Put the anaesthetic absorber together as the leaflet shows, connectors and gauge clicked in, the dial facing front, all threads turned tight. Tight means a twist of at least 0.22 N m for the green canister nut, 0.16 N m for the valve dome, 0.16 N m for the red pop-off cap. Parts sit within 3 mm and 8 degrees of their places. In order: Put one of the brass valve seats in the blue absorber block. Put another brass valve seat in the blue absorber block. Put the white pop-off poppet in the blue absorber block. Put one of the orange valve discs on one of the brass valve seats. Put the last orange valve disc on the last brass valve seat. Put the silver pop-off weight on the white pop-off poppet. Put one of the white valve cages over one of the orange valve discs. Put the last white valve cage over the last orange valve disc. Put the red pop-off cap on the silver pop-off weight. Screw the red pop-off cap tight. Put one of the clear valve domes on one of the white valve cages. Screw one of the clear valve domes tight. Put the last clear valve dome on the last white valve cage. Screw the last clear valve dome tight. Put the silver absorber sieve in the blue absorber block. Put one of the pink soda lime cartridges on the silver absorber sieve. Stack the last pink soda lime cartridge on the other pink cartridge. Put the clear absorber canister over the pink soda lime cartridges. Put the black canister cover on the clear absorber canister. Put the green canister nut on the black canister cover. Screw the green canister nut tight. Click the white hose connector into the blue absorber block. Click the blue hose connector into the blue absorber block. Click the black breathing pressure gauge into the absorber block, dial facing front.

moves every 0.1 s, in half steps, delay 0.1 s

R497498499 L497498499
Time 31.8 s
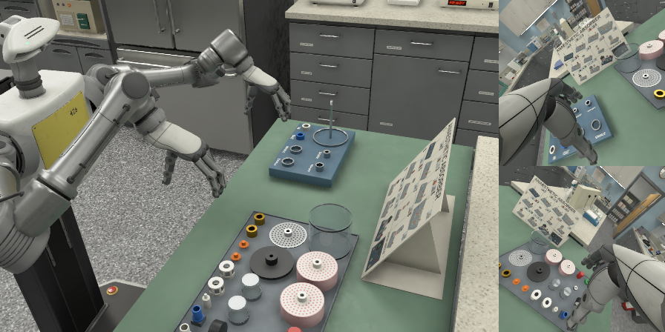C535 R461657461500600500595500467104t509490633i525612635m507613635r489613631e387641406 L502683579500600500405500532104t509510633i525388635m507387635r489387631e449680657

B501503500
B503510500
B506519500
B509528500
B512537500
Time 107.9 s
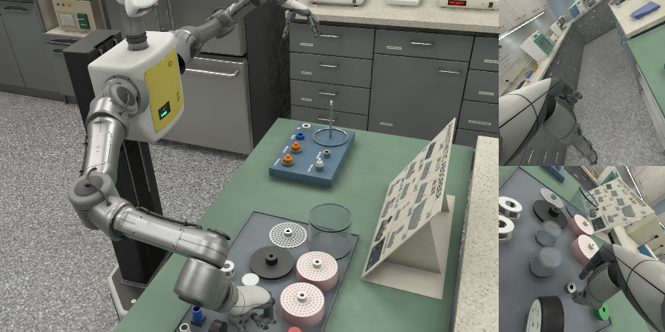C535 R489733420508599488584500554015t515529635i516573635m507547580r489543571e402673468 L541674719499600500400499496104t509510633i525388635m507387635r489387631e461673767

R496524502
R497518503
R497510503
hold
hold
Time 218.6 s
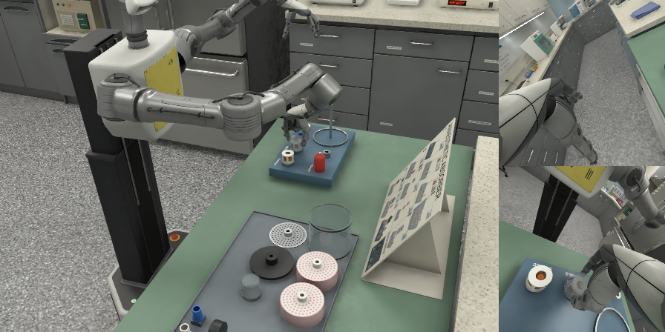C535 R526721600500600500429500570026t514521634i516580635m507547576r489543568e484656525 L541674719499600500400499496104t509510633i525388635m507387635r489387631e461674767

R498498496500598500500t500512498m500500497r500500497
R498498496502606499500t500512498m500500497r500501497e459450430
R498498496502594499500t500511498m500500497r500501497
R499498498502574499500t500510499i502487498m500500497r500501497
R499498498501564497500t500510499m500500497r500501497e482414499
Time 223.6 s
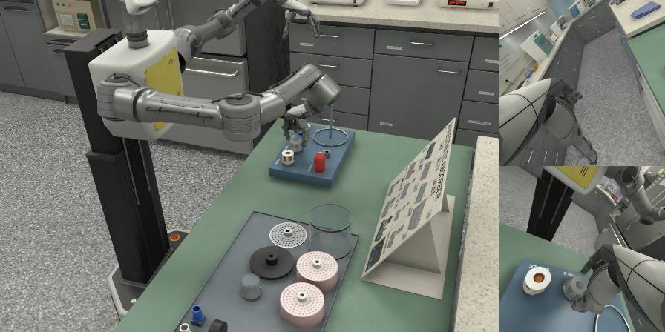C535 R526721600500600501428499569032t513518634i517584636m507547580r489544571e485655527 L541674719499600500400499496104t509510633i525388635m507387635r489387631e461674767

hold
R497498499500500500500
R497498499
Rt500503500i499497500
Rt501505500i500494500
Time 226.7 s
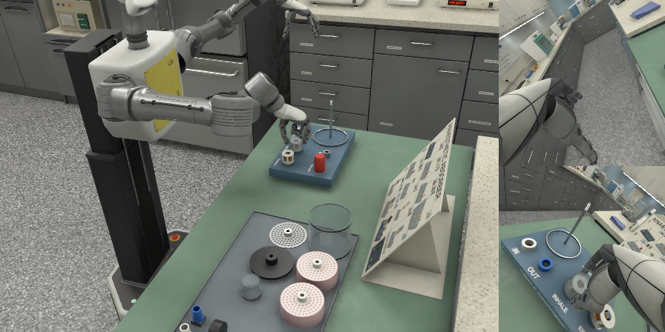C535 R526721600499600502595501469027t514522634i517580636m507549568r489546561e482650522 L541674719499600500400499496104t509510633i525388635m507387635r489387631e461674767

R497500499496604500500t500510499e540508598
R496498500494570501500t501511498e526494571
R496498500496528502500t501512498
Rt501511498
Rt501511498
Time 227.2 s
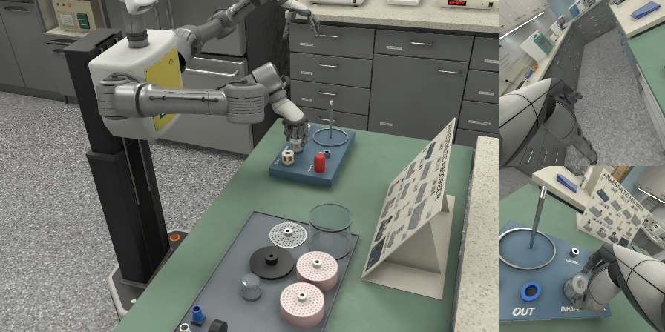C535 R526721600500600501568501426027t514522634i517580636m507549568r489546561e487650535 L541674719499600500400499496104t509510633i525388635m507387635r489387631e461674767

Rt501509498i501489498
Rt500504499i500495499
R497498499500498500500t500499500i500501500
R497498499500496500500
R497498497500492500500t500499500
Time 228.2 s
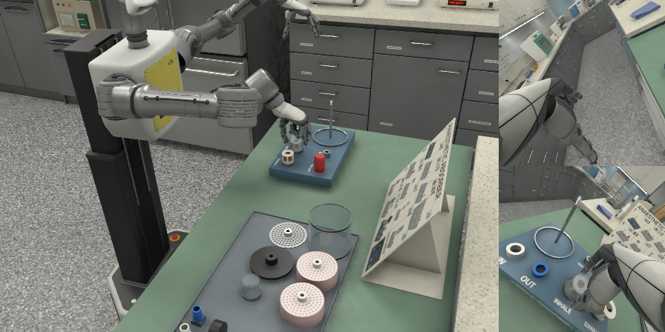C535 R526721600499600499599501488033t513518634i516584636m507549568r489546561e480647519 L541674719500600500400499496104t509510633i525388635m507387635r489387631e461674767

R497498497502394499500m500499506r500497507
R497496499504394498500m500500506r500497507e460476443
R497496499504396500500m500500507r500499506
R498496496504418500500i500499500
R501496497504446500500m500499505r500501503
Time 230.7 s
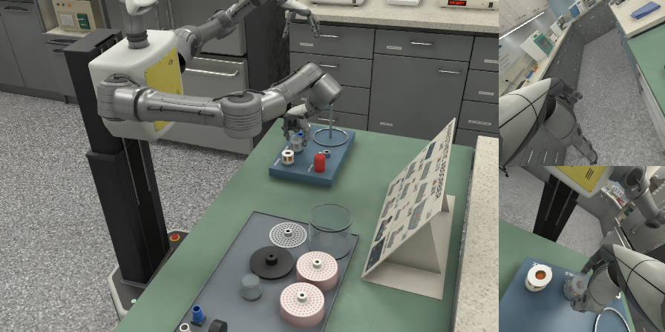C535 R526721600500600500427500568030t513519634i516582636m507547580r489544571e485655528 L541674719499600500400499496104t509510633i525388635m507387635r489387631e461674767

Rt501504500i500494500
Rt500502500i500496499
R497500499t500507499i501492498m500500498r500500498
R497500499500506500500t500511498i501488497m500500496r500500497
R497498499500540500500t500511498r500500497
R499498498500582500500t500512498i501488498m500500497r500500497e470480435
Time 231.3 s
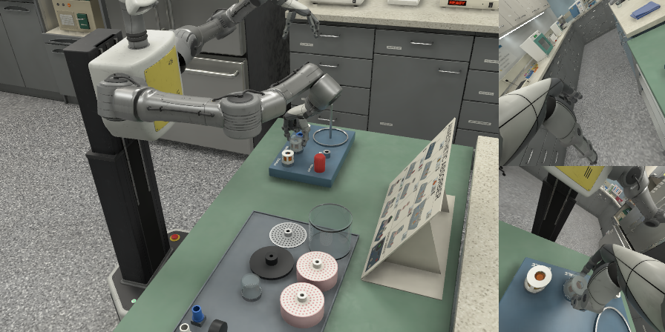C535 R526721601500600499436501577027t514520634i516579635m507547576r489544569e483655525 L541674719499600499400499496104t509510633i525388635m507387635r489387631e461674767

R498498496500602500500t500512498m500500497r500500497
R497498497502604499500t500512498m500500497r500500497e460440437
R497498499502588499500t500511498m500500497r500501497
R497498499502568499500t500511498m500500497r500501497
R497498499501558497500t500511498m500500497r500501497e488412512
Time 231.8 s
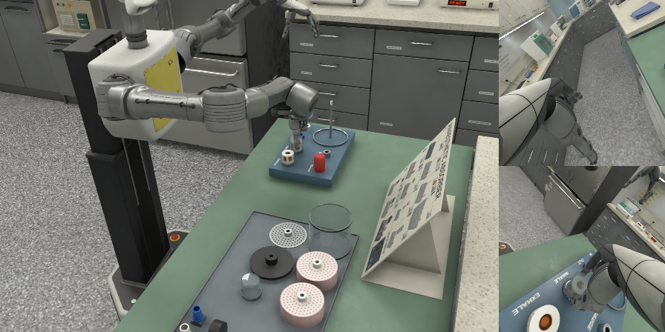C535 R526722600499600499515501599027t514520634i516579635m507547572r489545564e475639512 L541674719499600500400499496104t509510633i525388635m507387635r489387631e461674767

R498498496501556497500t500512498m500500497r500501497
R495498498502550499500t500512498m500501497e492450512
R493498499502544499500t500512498r500501498
R495500498502544499500t500512498r500501499
R495498498501546497500t500512498m500501499
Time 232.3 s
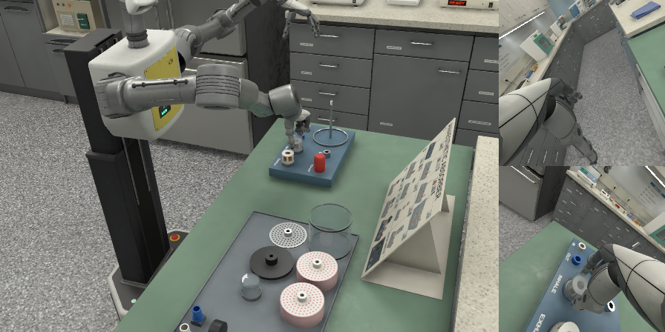C535 R526722600499600500558501582027t514521634i516579635m507548568r489546560e472632511 L541674719499600500400499496104t509510633i525388635m507387635r489387631e461674767

R495498498499558498500t500511498
R496500500500582500500t500510498
R496500502500600500500t500510499e525558522
R498498501499606498500t500510499
R498498501497606499500t500510499e547520574
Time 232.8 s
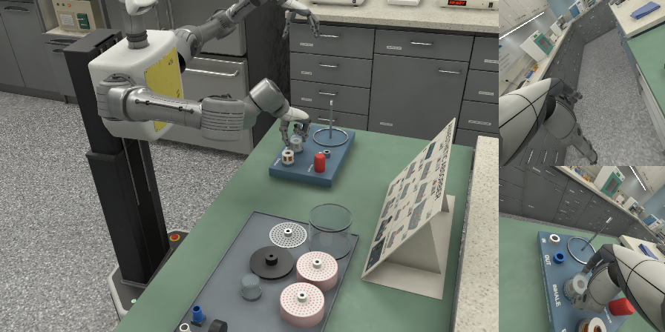C535 R526721600499600501599501517028t514521634i516580635m507549567r489547560e476649512 L541674719499600500400499496104t509510633i525388635m507387635r489387631e461674767

R496500502497606499500t500511498
R498500501497606499500t500511498e546512593
R497500499496606502500t500511498
R496498500496586502500t500511498e531500582
R496498502496544500500t500511498
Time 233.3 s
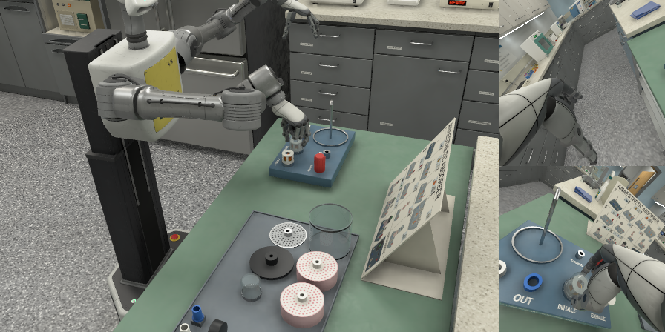C535 R526722600500600502572501430027t514521634i516580635m507549567r489547560e486651533 L541674719499600500400499496104t509510633i525388635m507387635r489387631e461674767

R496498500497514499500t499511498
Rt500511498
R497498499498500501500t499511498
Rt500506499i501493499
R496498502500498500500t500501500i500499500
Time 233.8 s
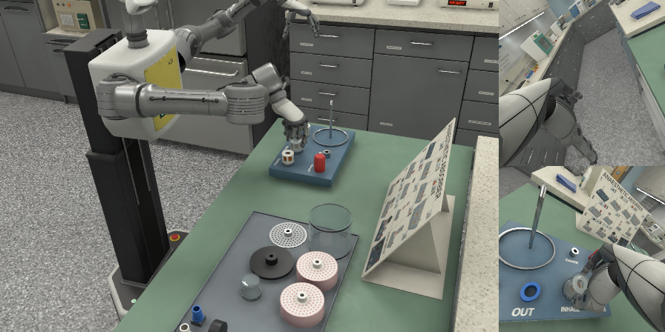C535 R526722600500600500567500426028t514521634i516580635m507549567r489547560e487651535 L541674719499600500400499496104t509510633i525388635m507387635r489387631e461674767

R497498499500496500500t500499500i500501500
R497498499500496500500
R497498499500476500500t500499500i500501500
R497498499500436500500t500499500e482484453
R497498497502408499500t499498500i500501500
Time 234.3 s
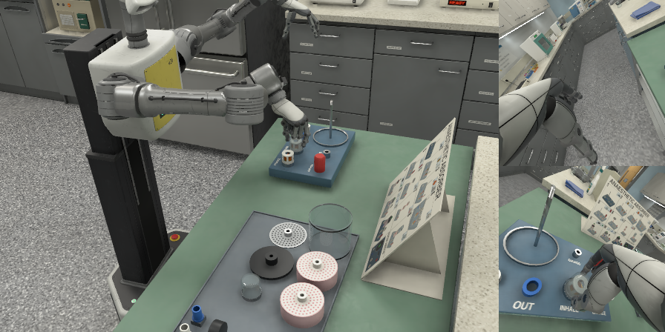C535 R526722601499600499583500445031t513519634i516583635m507549567r489547560e485649530 L541674719499600499400499496104t509510633i525388635m507387635r489387631e461674767

R497498497502396499500e461488414
R497498497502394499500m500499504r500499504
R497498497502394499500m500499506r500497507e454490424
R497498497504396500500m500499506r500497507
R497496499504394500500m500500507r500499506e467462460
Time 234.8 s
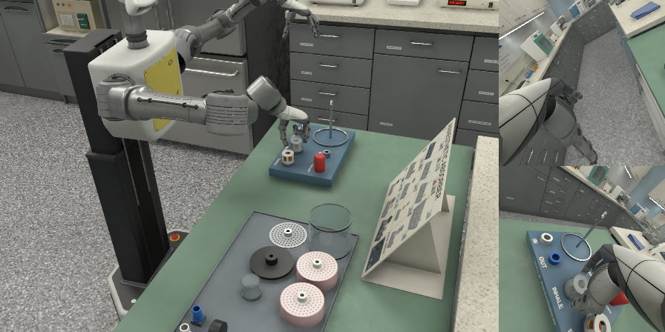C535 R526722600499600498592502539032t513518634i516584635m507548573r489544566e474645510 L541674719499600499400499496104t509510633i525388635m507387635r489387631e461674767

R499494498504408500500m500499506
R498496496504440500500
R499496498504462500500m500500503r500500502
R499496498502470499500
R497498499500470500500m500500501e507438543
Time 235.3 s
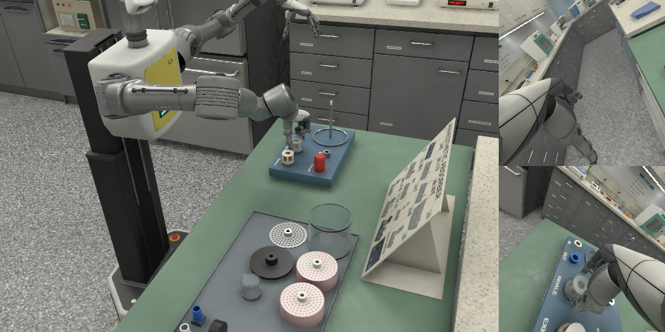C535 R526722600500600499556501583032t513518634i516584635m507547580r489544571e472631511 L541674719499600500400499496104t509510633i525388635m507387635r489387631e461674767

R497498499501470502500
R501496497500472500500e509434561
R502496499499466498500
R496498500499452498500
R492500497501440502500
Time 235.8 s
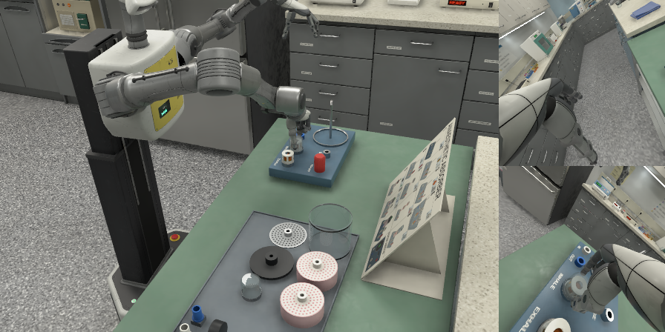C535 R527722601501600499525500597032t513517634i516583635m507547580r489544571e474628516 L541674719500600499400499496104t509510633i525388635m507387635r489387631e461674767

R496498495499432503500t500501500
R496498500498418501500
R496498502498402501500e540582553
R496500500499396503500
R497500499499404503500e541540587
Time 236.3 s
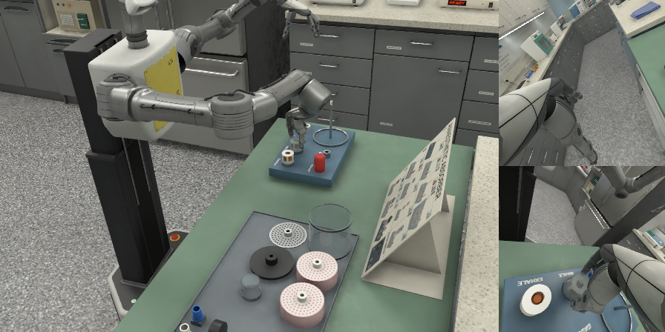C535 R526721601501600500447500585032t513518634i516584635m507547580r489544571e482652522 L541674719500600500400500496104t509510633i525388635m507387635r489387631e461674767

R497500497499442503500
hold
hold
R497498497497500499500
R497498499
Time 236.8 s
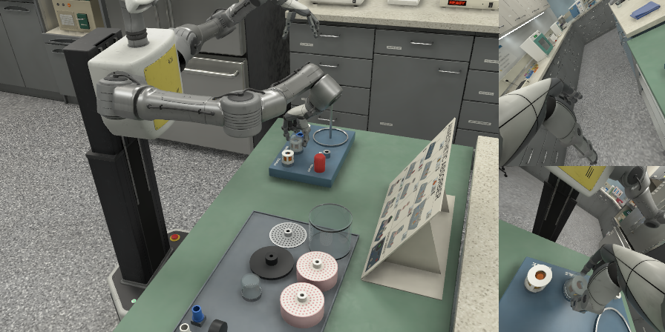C535 R526722600500600500427500569032t513518634i516584635m507547580r489544571e485654528 L541674719500600500400500496104t509510633i525388635m507387635r489387631e461673767

Rt500502500i500498500
Rt501504500i500495500
Ri500495500
Rt500499500i500495500
Rt500502500i501497500
Rt500507499i501493499m500500498r500500498
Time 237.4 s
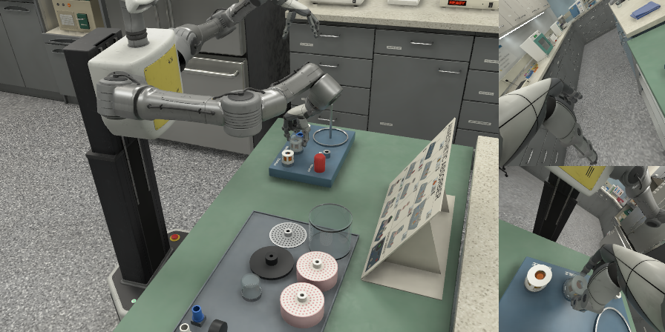C535 R526722601500600500427500569029t513518634i516580636m507547580r489544571e485654528 L541674719499600500400499496104t509510633i525388635m507387635r489387631e461673767

Rt501513498i502489498m500500496r500500497
Rt501512498i501489498r500500497
R497498497500510500500t501513498i501488498m500500497r500500497
R497498497500548500500t501512498m500500497r500500497
R497498497500586500500t501512498m500500497r500500497e468478431
R498498496502604499500t501512498i501488498m500500497r500501497
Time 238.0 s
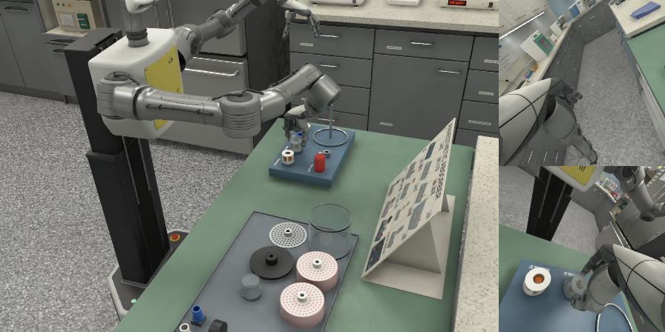C535 R526722601500600499446501584027t514520634i516579635m507547574r489544566e481652520 L541674719499600499400499496104t509510633i525388635m507387635r489387631e461673767

R497498497501602497500t501512499m500500497r500501497e461438440
R497498497501582497500t500512499m500500497r500501497
R497498499502564499500t500511498m500500497r500501497e482424493
R497498499502558499500t501512498m500501497
R497498497501554497500t501512498r500501498e490424517
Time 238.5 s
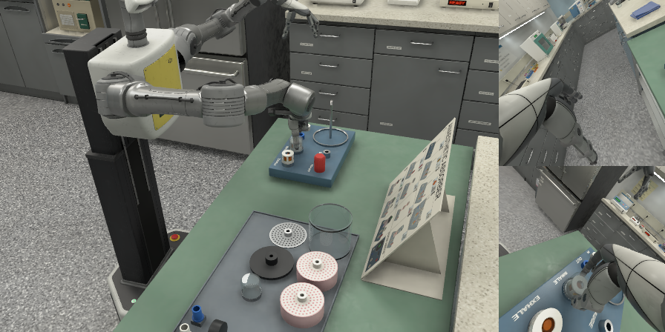C535 R527722600499600499522502598027t514520634i516579636m507547570r489545561e474632514 L541674719499600500400499496104t509510633i525388635m507387635r489387631e461673767

R495498498502550499500t501512498r500501499e490484491
R493500499502548499500t501512498m500501499e489556459
R495498498502548499500t501512498e490592452
R495498498502550499500t501512498
R496500500499568498500t501511498
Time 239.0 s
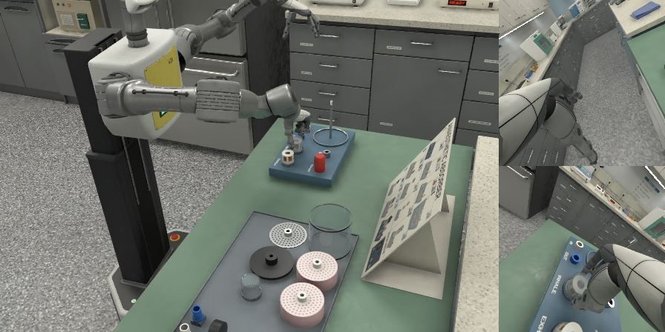C535 R526722600499600500564501577027t514521634i516580636m507549567r489547560e472642507 L541674719499600500400499496104t509510633i525388635m507387635r489387631e461673767

R496500502499590498500t500511498
R496498502499604498500t500511498e530556535
R498498501500608500500t501511498e542532563
R498498501499608498500t500511498
R496500502497606499500t500511498e550502592
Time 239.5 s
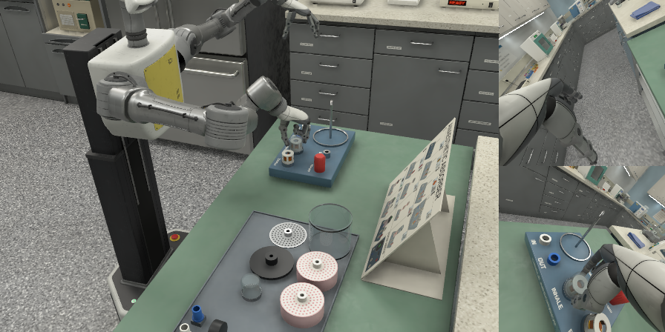C535 R526722600499600501600501499028t514520634i516579636m507549567r489547560e479655516 L541674719499600500400499496104t509510633i525388635m507387635r489387631e461673767

R496498502498606501500t500512498e547492600 Le504500498
R496498502496602502500t500512498e540468605 Le506500498
R496498502496570500500t500512498e527464578
R496498502496528500500t500512498
R497498499498506501500t501511498
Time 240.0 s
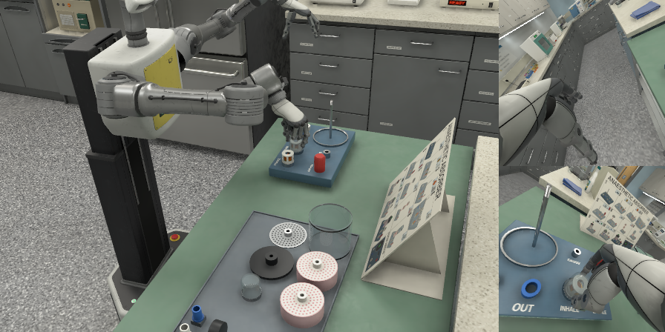C535 R526722600500600501568500427028t514521634i516580636m507549567r489547560e487650535 L541674719499600500400499496104t509510633i525388635m507387635r489387631e461674767

Rt500511498
Rt500510499i501489498
Rt500504499i500496499
R498498501500498500500t500499500i500501500
R498498501500496500500
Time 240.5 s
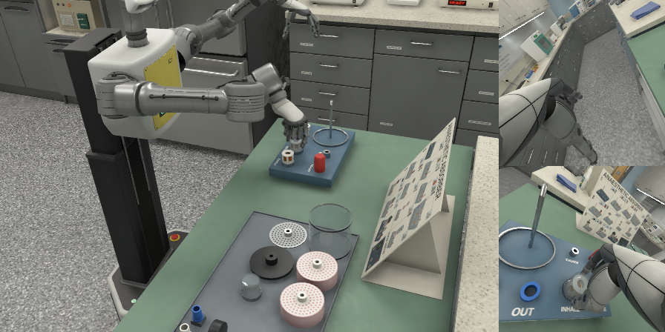C535 R526722600500600500568500426029t514520634i516580635m507549567r489547560e487650535 L541674719499600500400499496104t509510633i525388635m507387635r489387631e461674767

R497498499500492500500t500499500
R497498499500462500500t500499500i501500500e491486473
R497498499502422499500t500498500i501502500
R497498497502400499500i500502500e466484421
R496498495502394499500m500500501
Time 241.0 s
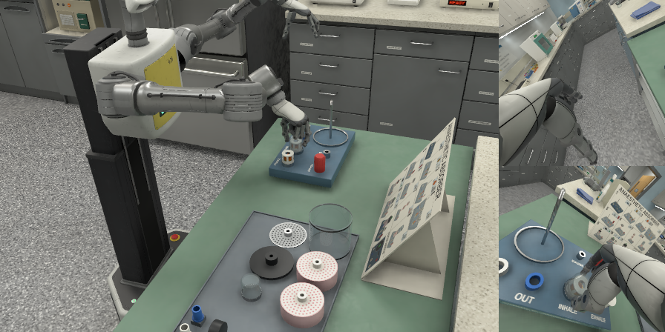C535 R527722601499600500591500460032t513518634i517583636m507549567r489547560e483646525 L541674719499600499400499496104t509510633i525388635m507387635r489387631e461674767

R497496497502394499500m500499506r500498505
R497498497502396499500r500497507e457486429
R497498497503394501500m500500506r500497507
R497498497504396500500m500500506r500499506e473450472
R498496496504418500500t500501500m500500506r500500504
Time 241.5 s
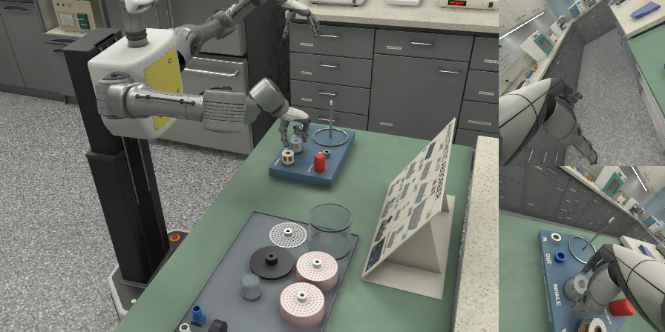C535 R526722601499600498583502555033t513517634i516584636m507548574r489543567e473638510 L541674719499600500400499496104t509510633i525388635m507387635r489387631e461674767

R499494498504448500500m500499505r500500503
R499496498504464500500
R497498499502466499500
R496500500500466500500e512402584
R499500503502466499500e515370648
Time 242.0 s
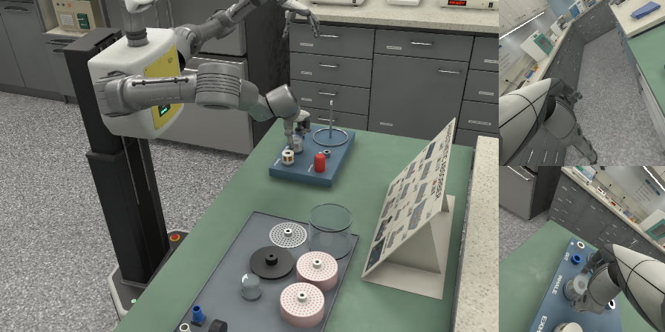C535 R526722601500600500549500587032t513518634i516584636m507547580r489543571e474620520 L541674719499600500400499496104t509510633i525388635m507387635r489387631e461674767

R504496500501456497500e516382685
R499492498500438500500e517440652
R494496496498426501500e522498588
R493502494497414503500e530540544
R494502496499402503500t501504500e536568519
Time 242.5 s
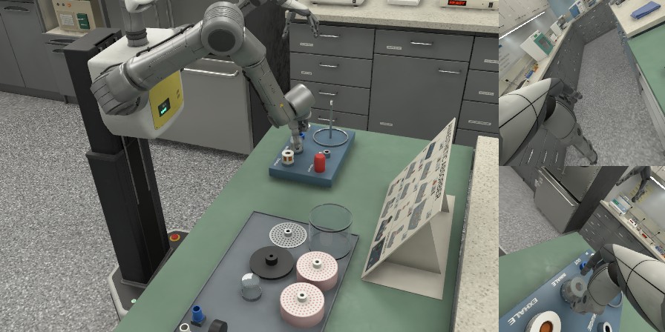C535 R527721601502600501495500600034t513516634i516584636m507547580r489543571e479608549 L541674719499600500400499496104t509510633i525388635m507387635r489387631e461673767

R494504496499396503500e540586507
R497502497499400503500t500501500e539594505
R498502496497438503500t500501500e527570506
R497502497498478501500
Rt500499500
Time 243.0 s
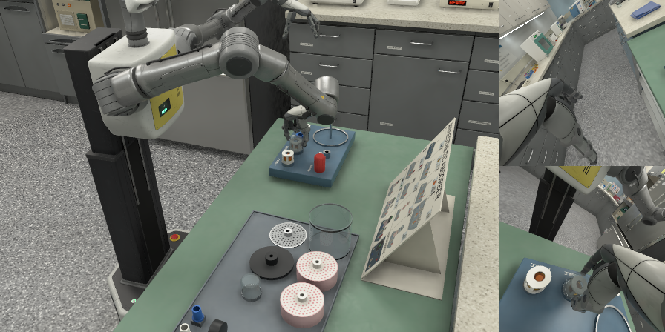C535 R527722600500600500427500569031t513518634i516584636m507547580r489543571e486623550 L541674719499600500400499496104t509510633i525388635m507387635r489387631e461674767

hold
Rt500501500i500498500
Rt501504500i501494500
hold
Rt500499500i500494500
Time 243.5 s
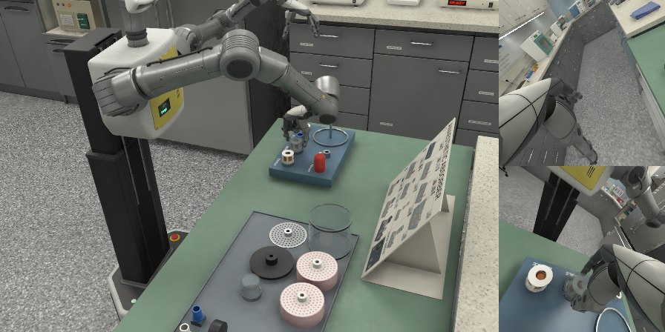C535 R526722600500600500427500568029t513519634i516581636m507547580r489543571e486624550 L541674719499600500400499496104t509510633i525388635m507387635r489387631e461674767

R497498499500500500500t500503499i500495499
Rt501512498i501487497m500500498r500501498
Rt502522496i503480495m500500496r500500497
Rt502524495i503478494r500500497
R497498499500504500500t502524495i503477494m500500497r500500497
R497498499500538500500t501523495m500500497r500500497
R497498499500576500500t502523495m500500497r500500497
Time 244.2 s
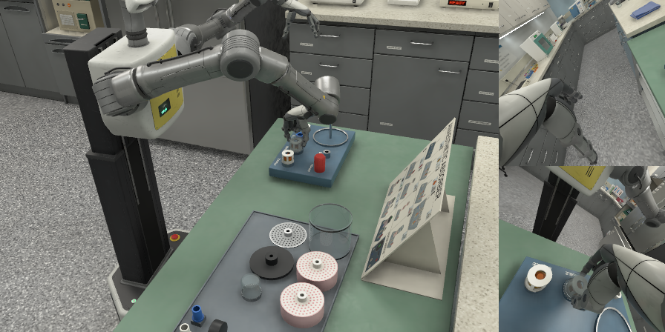C535 R526722601500600500431500572026t514521634i517578635m507547576r489544567e485623547 L541674719499600500400499496104t509510633i525388635m507387635r489387631e461674767

R497498497500594500500t502523495m500500497r500501497
R497498497502598499500t502523495m500500497r500501497
R496498500502598499500t502523495m500500497r500501497
R496498500500598500500t502523495m500500497r500501497
R496498500500598500500t502523494m500501497
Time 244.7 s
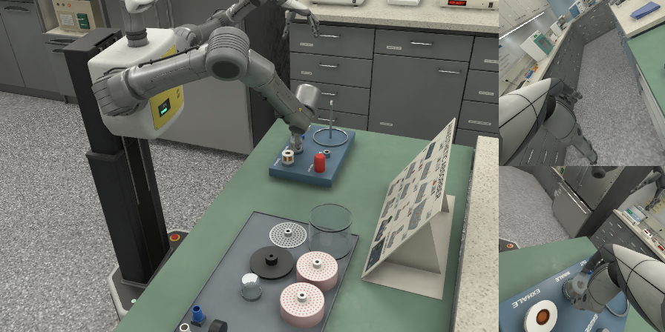C535 R527722600499600499513501599026t514521634i517578635m507547571r489545562e477615530 L541674719499600500400499496104t509510633i525388635m507387635r489387631e461674767

R496498500501598497500t502523494r500501499
R496498500501598497500t502524494m500501498r500501499
R496498500499598498500t502524494e504522490
R494498501499598498500t502523495
R494498502499598498500t502523495e525504548
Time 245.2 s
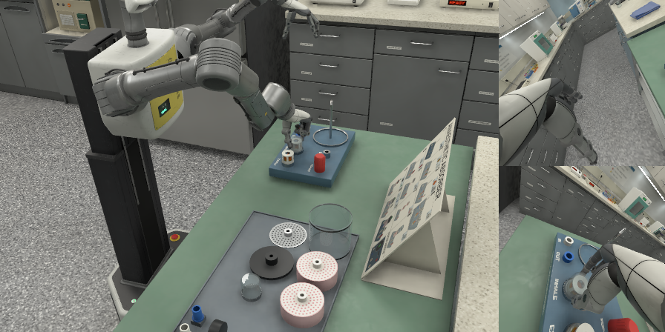C535 R527722600499600500587501549026t514521634i517579635m507548568r489546560e475619523 L541674719499600500400499496104t509510633i525388635m507387635r489387631e461674767

R496498502500598500500t502523495
R494498502498594501500t502523495e530490585
R494498502497562499500t503524494
R494500501497524499500t503524495
Rt503523495
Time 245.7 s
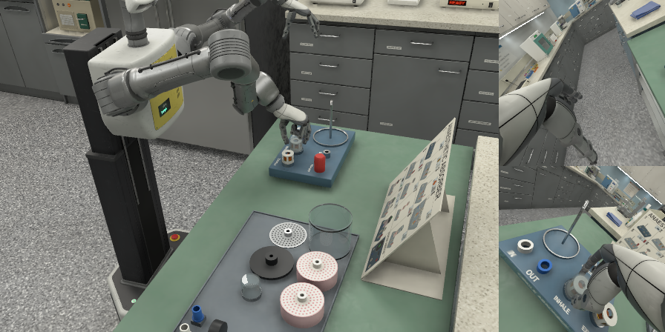C535 R527722601500600501598500479026t514521634i519578635m507548567r489546560e480618537 L541674719499600499400499496104t509510633i525388635m507387635r489387631e461674767

hold
R495500493498506501500
R496498495498534501500
R496498495498560501500e515496561
R495498493498548501500
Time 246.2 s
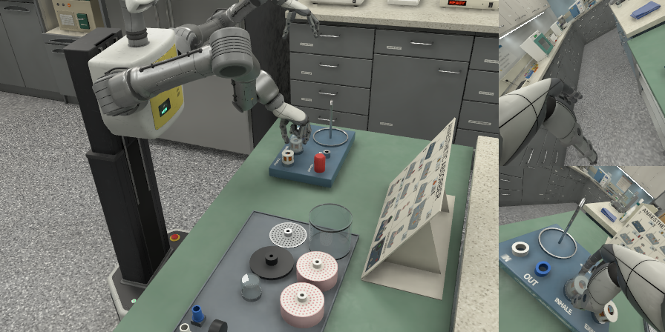C535 R527722601500600501593501464025t514522634i520578636m507548567r489546560e482617543 L541674719499600500400499496104t509510633i525388635m507387635r489387631e461673767

R492498491498522501500
hold
Rt501521495
R496498495500500500500t501521495
Rt501521495
